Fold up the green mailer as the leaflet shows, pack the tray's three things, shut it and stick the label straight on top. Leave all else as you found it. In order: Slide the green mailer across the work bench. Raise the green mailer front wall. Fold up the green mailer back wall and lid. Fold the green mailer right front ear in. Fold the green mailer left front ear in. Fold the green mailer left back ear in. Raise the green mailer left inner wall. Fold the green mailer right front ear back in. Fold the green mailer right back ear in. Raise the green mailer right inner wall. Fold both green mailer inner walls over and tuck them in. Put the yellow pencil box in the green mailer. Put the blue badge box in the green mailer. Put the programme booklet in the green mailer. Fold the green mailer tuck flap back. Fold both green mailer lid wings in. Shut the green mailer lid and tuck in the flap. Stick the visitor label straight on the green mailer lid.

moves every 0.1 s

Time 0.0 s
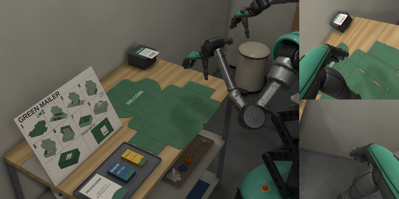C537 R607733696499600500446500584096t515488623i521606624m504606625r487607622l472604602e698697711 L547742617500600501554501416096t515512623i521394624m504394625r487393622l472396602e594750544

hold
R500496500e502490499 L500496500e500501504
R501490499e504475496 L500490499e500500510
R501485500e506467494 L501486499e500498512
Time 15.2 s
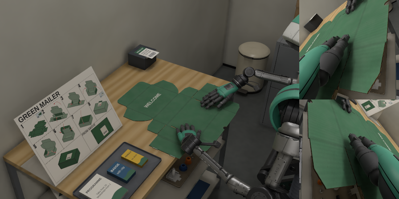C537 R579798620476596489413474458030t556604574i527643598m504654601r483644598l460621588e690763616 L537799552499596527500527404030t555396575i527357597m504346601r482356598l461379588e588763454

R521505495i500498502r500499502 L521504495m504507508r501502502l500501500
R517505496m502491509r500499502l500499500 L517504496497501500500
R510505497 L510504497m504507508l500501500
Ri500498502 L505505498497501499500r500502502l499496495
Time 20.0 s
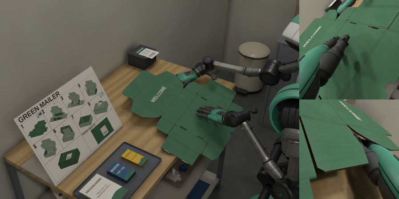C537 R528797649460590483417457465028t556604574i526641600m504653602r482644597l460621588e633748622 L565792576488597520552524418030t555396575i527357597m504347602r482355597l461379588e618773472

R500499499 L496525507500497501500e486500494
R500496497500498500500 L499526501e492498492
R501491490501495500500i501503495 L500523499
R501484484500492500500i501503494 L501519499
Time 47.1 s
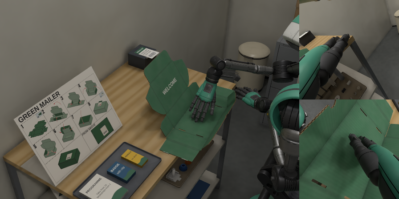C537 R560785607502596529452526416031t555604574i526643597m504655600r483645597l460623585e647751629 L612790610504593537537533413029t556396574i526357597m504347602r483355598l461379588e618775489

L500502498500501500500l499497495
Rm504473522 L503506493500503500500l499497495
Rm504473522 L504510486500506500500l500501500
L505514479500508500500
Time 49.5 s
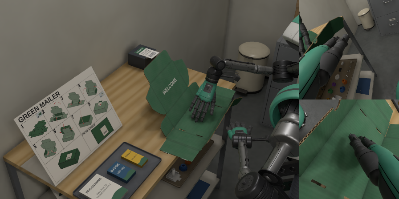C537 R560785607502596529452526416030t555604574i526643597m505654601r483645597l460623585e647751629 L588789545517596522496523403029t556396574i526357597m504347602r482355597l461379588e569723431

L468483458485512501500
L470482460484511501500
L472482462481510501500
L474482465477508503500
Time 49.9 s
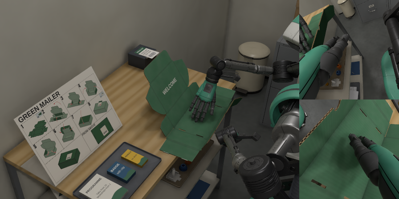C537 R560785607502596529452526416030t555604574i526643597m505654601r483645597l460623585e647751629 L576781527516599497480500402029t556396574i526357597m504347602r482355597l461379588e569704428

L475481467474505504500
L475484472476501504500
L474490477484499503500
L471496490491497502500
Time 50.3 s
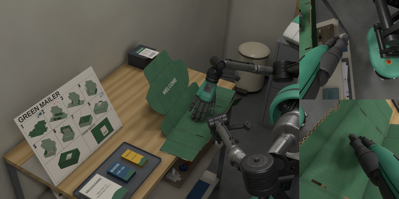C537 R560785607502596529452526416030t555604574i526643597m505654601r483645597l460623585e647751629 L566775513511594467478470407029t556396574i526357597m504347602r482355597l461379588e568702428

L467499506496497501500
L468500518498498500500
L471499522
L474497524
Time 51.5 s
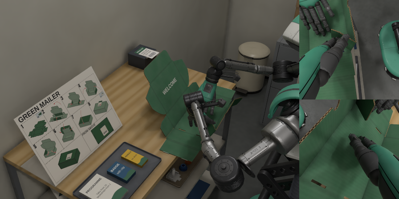C537 R560785607502596529452526416030t555604574i526643597m505654601r483645597l460623585e647751629 L547771539512593464481466408029t556396574i526358598m504347602r482355597l461379588e554734457

Li502498497
L496499495i502498498
L486497482
Rm503474522 L483497472i501500500
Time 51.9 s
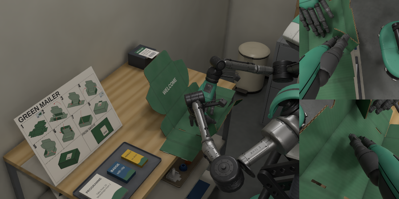C537 R560785607502596529453526416030t555604574i526643597m505654601r483645597l460623585e647751629 L547771539511593464481467408031t556396574i527354594m504346602r482355597l461379588e554733455

L486500466
L486503468498496500500i500502501
L479506474497489500500i499500500
Rm504474521 L471506484496482500500i499501500
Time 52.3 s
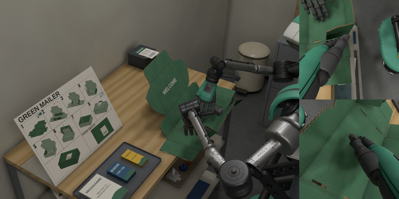C537 R560785607502596529452526416030t555604574i526643597m504654601r483645597l460623585e647751629 L541772525514592464488465407029t556396574i527358599m504346602r482355597l461379588e558726444

L465503493495478500500
L461500501496478500500i500501500
L460499506497479500500i501496495
L459499511497484500500
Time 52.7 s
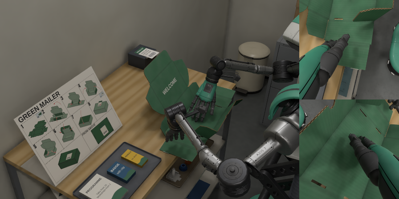C537 R560785607502596529453526416030t555604574i526643597m504654602r483645597l460623585e647751629 L526772524526590465517460410027t556396574i526361603m504346602r482355597l461379588e556727447

L457499518498490500500e484507532
L457499524499495500500i500497496
L457499527i500501500
Rm504474520 L471500528
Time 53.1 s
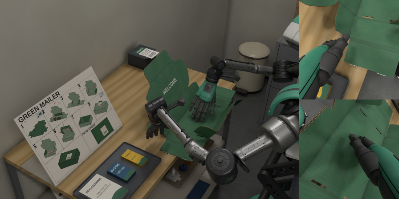C537 R560785607502596529453526416030t555604574i526643597m504654602r483645597l460623585e647751629 L508772532531589467526458413028t556396574i527360601m504346602r482355597l461379588e549730463

L494500527i500497496
L515500520500501502500
L528501510
L532500503i501496494
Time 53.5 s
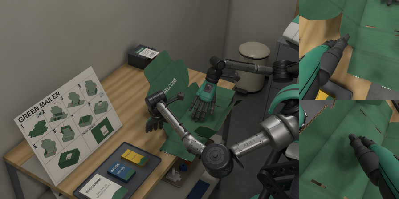C537 R560785607502596529453526416030t555604574i526643597m504654601r483645597l460623585e647751629 L512772540530589466526459413028t556396574i525360601m504346602r482355597l461379588e548731467

Rm504474521 L532497500i502496495
L532496501i504496495
L531493504i504496494
L530493508i503497495l500501501
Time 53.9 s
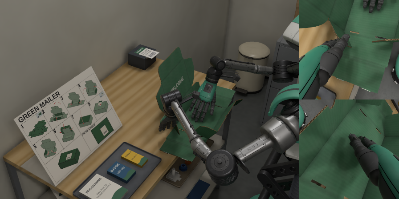C537 R560785607502596529452526416030t555604574i526643597m504654601r483645597l460623585e647751629 L523770540529590466526459413029t556396574i526358599m504346602r482355597l461379588e551732461

L529493513i502498495l499498497
L526495518500500499500
L523498522i502499495
Rm504473522 L518501526i502498496
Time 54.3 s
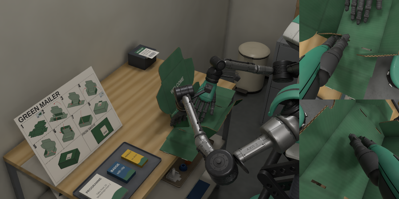C537 R560785607502596529452526416030t555604574i526643597m504654601r483645597l460623585e647751629 L537768547530589466526458413030t556396574i527357595m504346602r482355597l460380588e551734464

L512504530i502499498
L506505527i501499500l500498497
Rm504473522 L502505518i499498499m501500500
L499502505i498499501
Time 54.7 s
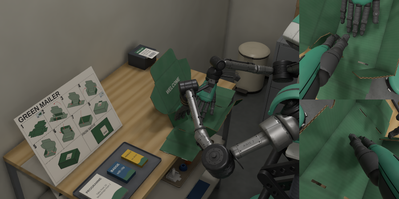C537 R560785607502596529452526416030t555604574i526643597m505654601r483645597l460623585e647751629 L540769557530589466526458413030t556396574i529355593m504347602r482355597l461380588e549736473

L498499493i498501503
L495497481i499503505e501492480
L489495472
Rm503473522 L482498468
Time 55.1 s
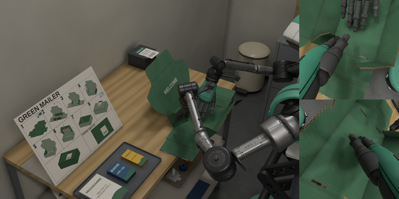C537 R560785607502596529452526416030t555604574i526643597m504654601r483645597l460623585e647751629 L538768550530589466526459413030t556396574i527356597m505347602r482355597l461380588e550734466

L479503467501501500500
L482508464503502500500
L490514456506504501500
L497514462506505502500
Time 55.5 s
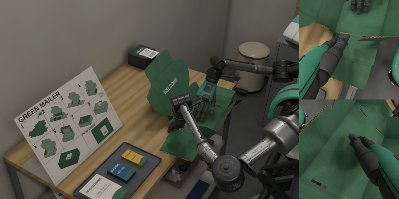C537 R560785607502596529453526416030t555604574i526643597m504654601r483645597l460623585e647751629 L532770536528591469524462411029t556396574i527357597m505347602r482355597l461380588e555729450

Rm503472522 L500508481
L499502497
Rm504473521
R504513506
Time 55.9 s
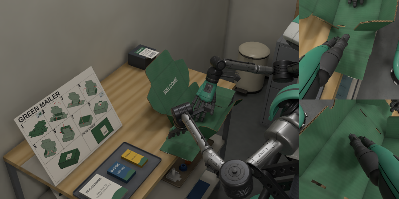C537 R560785607502596529453526416030t555604574i526643597m504653602r483645597l460623585e647751629 L532772528525593472522467408029t556396574i527357597m505347602r482355597l461380588e558726444

hold
Rm504473521
L499502501
hold
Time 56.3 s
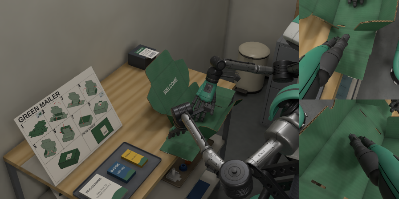C537 R560785607501596529453526416030t555604574i526643597m504653602r483645597l460623585e647751629 L532773528525593472522466408029t556396574i527357597m505347602r482355597l461380588e558726444

hold
hold
L499500502e501505501
Le504515504
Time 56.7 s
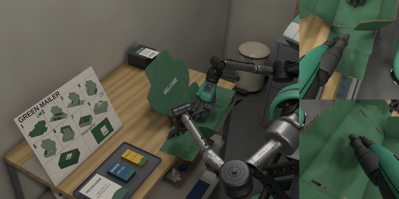C537 R560785607501596529453526416030t555604574i526643597m504653602r483645597l460623585e647751629 L532773528525593472522466408029t556396574i527357597m505347602r482355597l461380588e558727444

Le506523507
L499500502e508527509
Le509530512
L499500502e511530515
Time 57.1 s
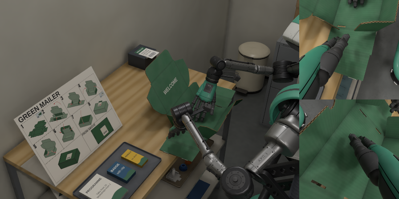C537 R560785607501596529453526416030t555604574i526643597m504653602r483645597l460623585e647751629 L532773529526593472522467408029t556396574i527357597m505347602r482355597l461380588e561737448

Rm505474521 L499500502e512530517
Le509521513
hold
hold
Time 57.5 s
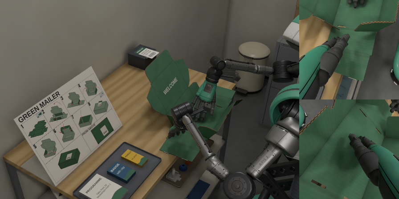C537 R560785607502596529452526416030t555604574i526643597m504654602r483645597l460623585e647751629 L532773528526593472522466408029t556396574i527357597m505347602r482355597l461380588e565746453

hold
L508506491506497502500e515494474
Rm504473521 L518510482512495505500
L524511478515494506500e549499453
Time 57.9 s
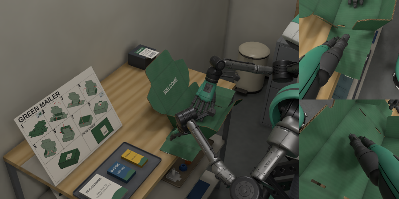C537 R560785607502596529453526416030t555604574i526643597m505654602r483645597l460623585e647751629 L535775525523595481527475407029t556396574i527357597m505347602r482355597l461380588e571744443

L525511480516494506500e566519470
Rm504474520 L525514479516493506500e584532487
L526517477516493508500e596528496
L529523477517492510500e606513501
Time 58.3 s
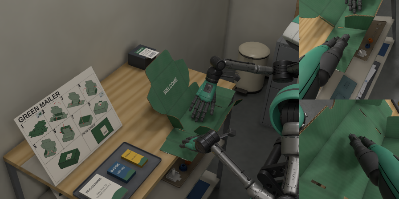C537 R560785607502596529452526416030t555604574i526643597m505653602r483645597l460623585e647751629 L545780516512599506537501407029t556396574i527357597m505347602r482355597l461380588e605754435

L531529479518492512500e610497509
L531535484518492514500e603484519
L529539489516492515500e582474518
L524539495512492514500e552473510
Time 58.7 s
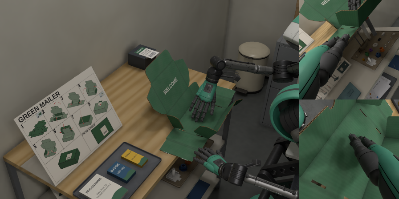C537 R560785607502596529452526416030t555604574i526643597m504653602r483645597l460623585e647751629 L558794509490594531545532417029t556396574i527357597m505347602r482355597l461380588e647748441

L516536500508492510500e526480501
L505529506504493505500e505493497
L495520512501494502500e494506501
Rm504474521 L485510516
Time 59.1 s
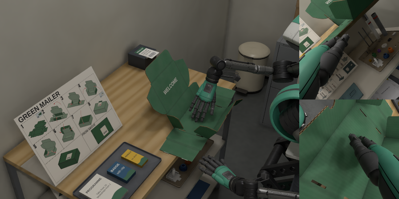C537 R560785607502596529452526416030t555604574i526643597m504653602r483645597l460623585e647751629 L561806510477590536549543424029t556396574i527357597m505347602r482355597l461380588e652745442

L481502517
L483492515
L488483512499502500500
L493473508499504500500e495505502
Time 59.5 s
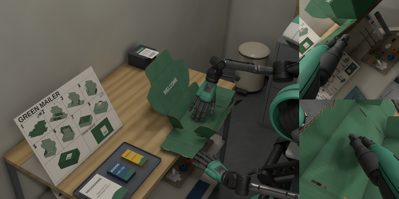C537 R560785607502596529453526416030t555604574i526643597m504654601r483645597l460623585e647751629 L554805516476590535550543425029t556396574i527357597m505347603r482355597l461380588e646750443

L495467505500506500500m499499499e494502498
L497465505500508500500m499498498
Rm505474521 L498466508500509500500i500500499
L499467512500510500500m500497497
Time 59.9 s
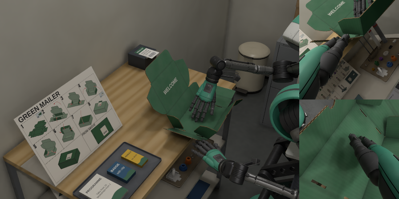C537 R560785607502596529452526416030t555604574i526643597m504654601r483645597l460623585e647751629 L553791518480591537542542420029t556396574i527357597m504348604r482355597l461380588e642750440

L500469517500512500500
Rm504475521 L501473521500515500500m501497496
L502478525500516500500m501497496
L505483529500514500500
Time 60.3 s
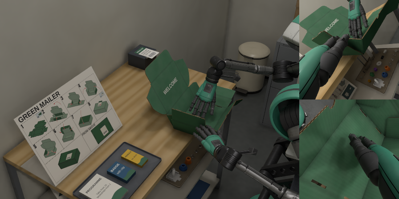C537 R560785607502596529452526416030t555604574i526643597m504654601r483645597l460623585e647751629 L554778527489591541524542413029t556396574i527357596m503347602r482355597l461380588e627753436

L507489531500511500500m502498497
L507494529500508500500
L506497524500505500500
L504499514500503500500m502500500
